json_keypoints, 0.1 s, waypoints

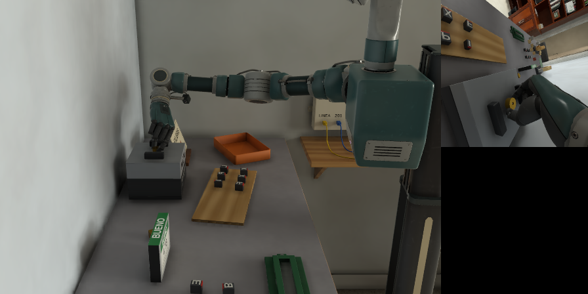R 669 -178 144, 33 26 -91, -61 79 1, 12, tips 15 27 124, 15 65 125, 7 45 62, -10 43 56, -22 42 51. Base. Camera 273 1168 690, 13 -92 -37, -99 -14 -1
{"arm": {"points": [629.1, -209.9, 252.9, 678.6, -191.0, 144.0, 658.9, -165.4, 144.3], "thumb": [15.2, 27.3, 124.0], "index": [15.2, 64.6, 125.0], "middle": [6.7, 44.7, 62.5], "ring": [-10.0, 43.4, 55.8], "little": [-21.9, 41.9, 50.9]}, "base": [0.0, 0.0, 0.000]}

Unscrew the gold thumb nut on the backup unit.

{"arm": {"points": [629.0, -207.7, 252.6, 674.3, -186.6, 143.1, 662.3, -170.5, 143.1], "thumb": [16.2, 31.3, 123.0], "index": [16.2, 60.6, 124.0], "middle": [6.6, 44.3, 63.3], "ring": [-10.1, 43.6, 55.6], "little": [-21.5, 41.9, 50.9]}, "base": [0.0, 0.1, 0.001]}
